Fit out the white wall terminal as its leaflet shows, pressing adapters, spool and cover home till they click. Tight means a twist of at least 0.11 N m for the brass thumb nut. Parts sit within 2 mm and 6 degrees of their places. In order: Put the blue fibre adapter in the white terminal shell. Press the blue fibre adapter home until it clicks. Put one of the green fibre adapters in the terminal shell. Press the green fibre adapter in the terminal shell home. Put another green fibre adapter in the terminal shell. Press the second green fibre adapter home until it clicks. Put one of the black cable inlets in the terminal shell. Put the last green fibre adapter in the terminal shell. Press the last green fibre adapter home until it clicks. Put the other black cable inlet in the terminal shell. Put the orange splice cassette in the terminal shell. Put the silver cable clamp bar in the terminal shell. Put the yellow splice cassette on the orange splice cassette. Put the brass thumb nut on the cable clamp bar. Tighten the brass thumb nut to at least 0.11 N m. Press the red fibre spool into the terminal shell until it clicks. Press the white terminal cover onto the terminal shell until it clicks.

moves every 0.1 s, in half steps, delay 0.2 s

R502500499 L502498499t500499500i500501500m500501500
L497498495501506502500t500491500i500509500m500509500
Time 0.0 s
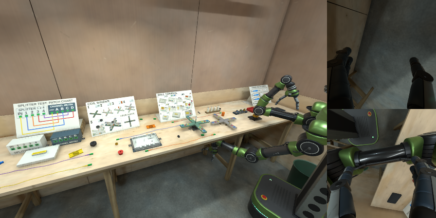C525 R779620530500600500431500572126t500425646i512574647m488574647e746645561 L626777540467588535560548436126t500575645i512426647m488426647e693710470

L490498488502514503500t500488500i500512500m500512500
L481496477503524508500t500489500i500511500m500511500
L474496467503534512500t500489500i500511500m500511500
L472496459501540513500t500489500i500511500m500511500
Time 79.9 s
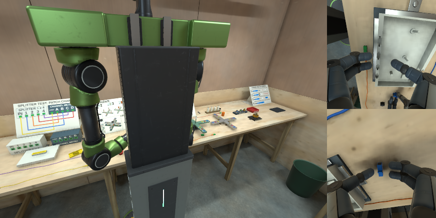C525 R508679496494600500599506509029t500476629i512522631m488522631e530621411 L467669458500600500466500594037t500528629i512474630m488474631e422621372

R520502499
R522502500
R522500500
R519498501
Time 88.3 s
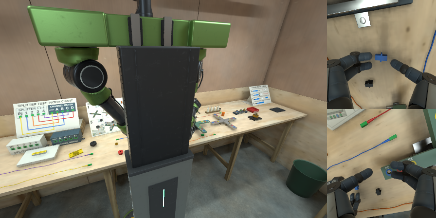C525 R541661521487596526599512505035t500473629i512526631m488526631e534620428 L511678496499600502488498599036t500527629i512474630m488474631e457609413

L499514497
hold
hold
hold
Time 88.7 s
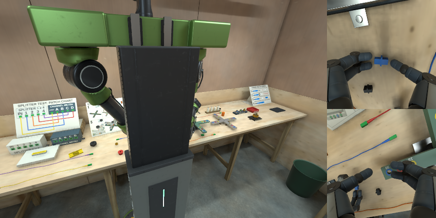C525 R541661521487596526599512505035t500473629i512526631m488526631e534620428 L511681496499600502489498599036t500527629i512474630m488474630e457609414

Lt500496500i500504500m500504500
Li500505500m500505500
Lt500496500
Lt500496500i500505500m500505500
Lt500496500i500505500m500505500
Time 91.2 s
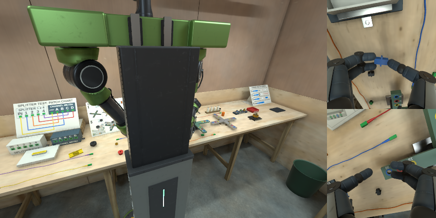C525 R541661521487596526599512505035t500473629i512526631m488526631e534620428 L511667496499600502488498599022t500520629i512481630m488483630e456610412

hold
R503490499 L482488485499496497500
R509482499 L461478468497492497500
R516470502503502499500 L435476446495488496500
R523462502 L414482429495484496500
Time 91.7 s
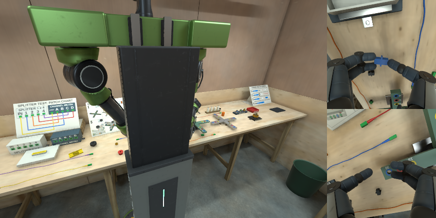C525 R542660522487596526599512505035t500473629i512526631m488526631e534620428 L510666495500600502488498599022t500520629i512481630m488483630e454611411

R525458501504504501500 L403490418495482496500
R529456502507504503500 L398494414495482496500
R529456502511504504500 L399498411496482499500
R530456505515502506500 L402502408498480499500
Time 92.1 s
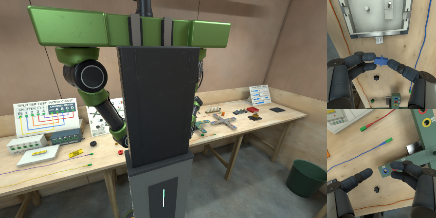C525 R545655522487595528599512504035t500473629i512526631m488526631e535620430 L498663486502600500480500598022t500520629i512481630m488483630e446616402

R529458502519502507500 L415518404501480503500
R527460502521502508500 L428532402504480506500
R521468501519502507500 L448542418503484508500
R515476501515502506500 L465542440503488508500
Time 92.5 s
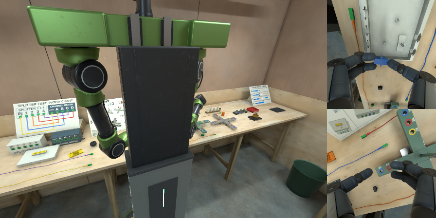C525 R550648523484592536599516504035t500473629i512526631m488526631e537620430 L481664469503600500468501595022t500520629i512481630m488483630e431621384

R508486501 L483530466
L491518484
hold
hold
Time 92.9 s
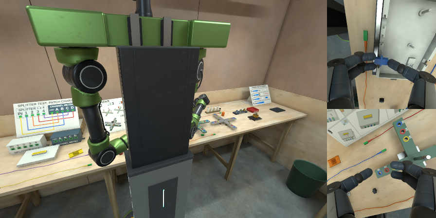C525 R553644524482588543598518504035t500473629i512526631m488526631e537620429 L475670460500600502462498592022t500520629i512481630m488483630e426621378

hold
hold
hold
L500508500i500503499
L499516502m500501499
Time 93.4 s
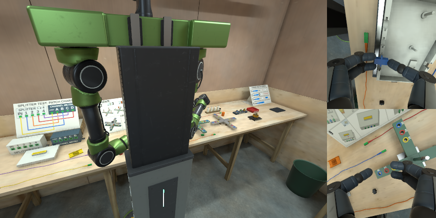C525 R553644524482588544598518504035t500473629i512526631m488526631e537620429 L475671460499600502462498592022t500520629i512481630m488483630e426621378

L499518502t500497499
L498516499
L499510497m500501500
L499508497
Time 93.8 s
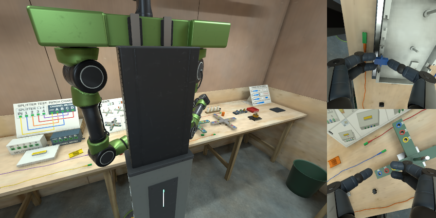C525 R553644524482588544598518504035t500473629i512526631m488526631e537620429 L475673460499600502462498592021t500520629i512481630m488483630e426621378

hold
hold
hold
L500498496
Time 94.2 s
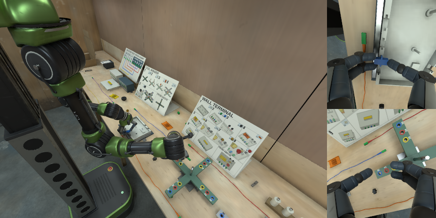C538 R529656370537588530532518407035t500473629i512526631m488526631e434633358 L446687426501600501578498563021t500520629i512481630m488483630e353633450

L493496500
Lt500498500
L496498499t500499500
L498500499
L498502499
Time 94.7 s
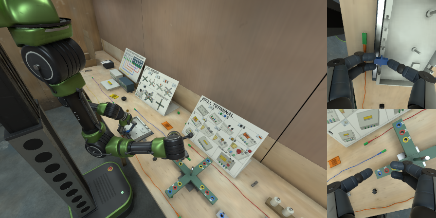C538 R529656370537588530532518407035t500473629i512526631m488526631e434633358 L446687426501600501578498563021t500520629i512481630m488483630e352634450

L498504499
L497504500501498498500
L497504500501496496500
L497502500501494496500
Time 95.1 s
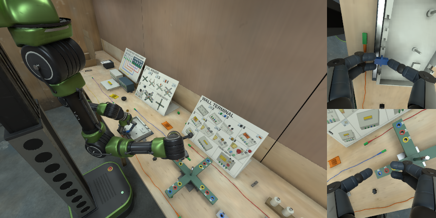C538 R529656370537588530532518407035t500473629i512526631m488526631e434633358 L446687426501600501578498563022t500521629i512481630m488483630e353634450

L497502500500502500500t500498499
L497500500496508505500
Lt500497499i500503499
L498500499500500500500
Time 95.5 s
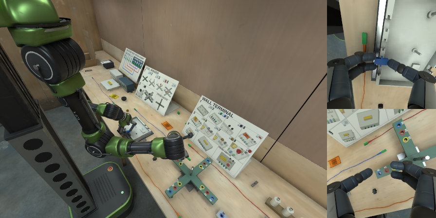C538 R529656370537588530532518407035t500473629i512526631m488526631e434633358 L446688426503600502577497564021t500520629i512481630m488484630e352633450

hold
hold
L497500500i500504499
hold
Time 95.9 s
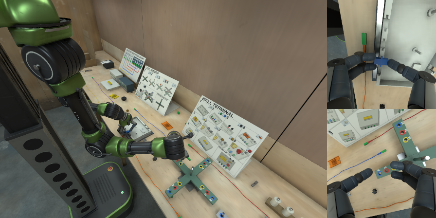C538 R529656370537588530532518407035t500473629i512526631m488526631e434633358 L446688426502600501578498563021t500520629i512481630m488484630e352634450

hold
L497502500t500495497i500505498m500502499
L497504500500498500500t500493497i500506498m500503499
L494506501
L494506501
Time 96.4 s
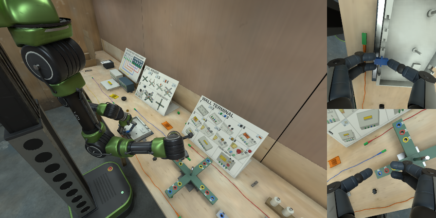C538 R529656370537588530532518407035t500473629i512526631m488526631e434633358 L446688426502600501578498563021t500520629i512481630m488484630e352634450

L494508501t500495498i500507497
L493512502
L493514502
L493516502
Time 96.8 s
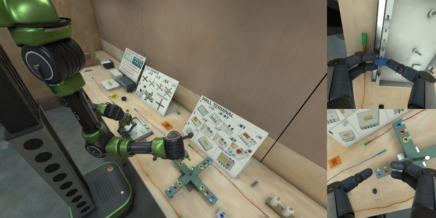C538 R529656370537588530532518407035t500473629i512526631m488526631e434633358 L445688426502600501577498564019t500519628i512481630m488485629e352633450

hold
hold
hold
L493512500
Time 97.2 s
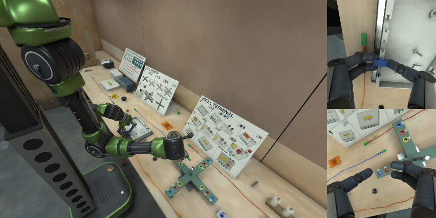C538 R529656370537588530532518407035t500473629i512526631m488526631e434632358 L445689426502600501577497564018t500519627i512482629m488486628e352633450

R497498500 L494512498
L495512496
Lm500500502
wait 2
L497504498
L497498500
L497496500
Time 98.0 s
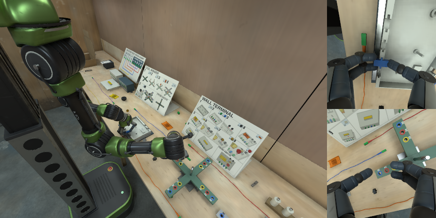C538 R529656370537588530532518407035t500473629i512526631m488526631e434633358 L445689426502600501577498564018t500519627i512482629m488486629e352634450

hold
hold
hold
L496498499t500493497i500508497m500501499
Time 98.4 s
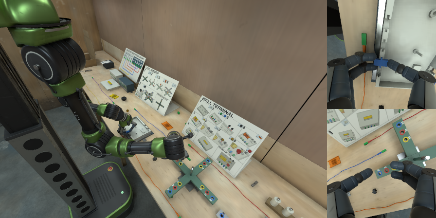C538 R529656370537588530532518407035t500473629i512526631m488526631e434633358 L445688426502600501577498564018t500519628i512481630m488486630e352634450

L496496499m500502499
L496498499t500492497
L494502501
L494506501m500502499
L494510501
L493514502
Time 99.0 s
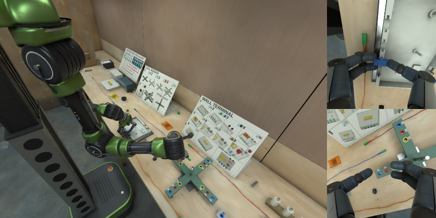C538 R529656370537588530532518407035t500473629i512526631m488526631e434633358 L445688426502600501577498564018t500519628i512482630m488486630e352633450

L493516502
L493516502
hold
hold
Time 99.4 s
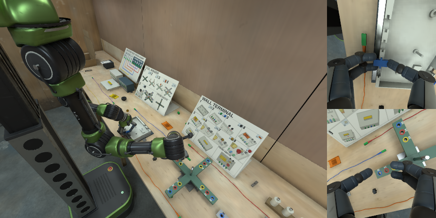C538 R529656369537588530532518407035t500473629i512526631m488526631e434632358 L445689426502600501577497564017t500518628i512482629m488487629e352633450

L493514500
L494514498
L495514496
L495514496
L495514496i500507499m500503500
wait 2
